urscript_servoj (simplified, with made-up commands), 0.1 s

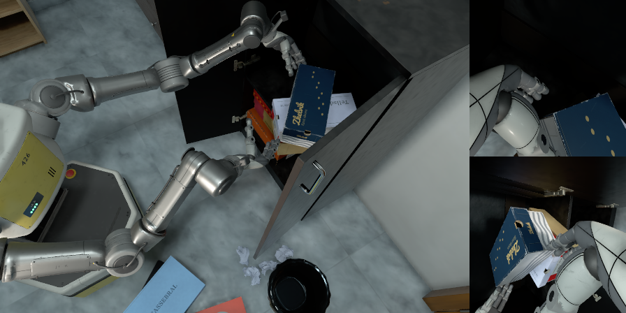R joints 67 -8 -29 74 38 -59 131, 713 324 759, 1 100 2, 69 0 -72, 104, tips 9 -10 133, 25 113 135, 6 112 135, -11 113 132. L joints 50 51 10 70 38 -89 94, 770 621 740, 65 -51 -56, -22 -84 50, 104, tips 9 10 133, 25 -113 135, 6 -112 136, -11 -113 132. Torso joints 317. Camera 735 -185 1608, -9 43 -90, 97 25 2
right: servoj([1.1617, -0.1417, -0.5032, 1.2913, 0.6574, -1.0242, 2.2830])
right: rq_move(0)
right: set_thumb([0.009, -0.010, 0.133])
right: set_index([0.025, 0.113, 0.135])
right: set_middle([0.006, 0.112, 0.135])
right: set_ring([-0.011, 0.113, 0.132])
left: servoj([0.8800, 0.8866, 0.1713, 1.2158, 0.6550, -1.5582, 1.6354])
left: rq_move(0)
left: set_thumb([0.009, 0.010, 0.133])
left: set_index([0.025, -0.113, 0.135])
left: set_middle([0.006, -0.112, 0.136])
left: set_ring([-0.011, -0.113, 0.132])
set_torso([0.317])

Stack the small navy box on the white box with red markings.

right: servoj([1.1183, -0.1251, -0.5052, 1.4117, 0.6537, -1.0962, 2.3040])
right: set_index([0.025, 0.112, 0.135])
right: set_middle([0.007, 0.113, 0.135])
left: servoj([0.7638, 0.8298, 0.1981, 1.4610, 0.5169, -1.6269, 1.8438])
left: set_index([0.025, -0.112, 0.135])
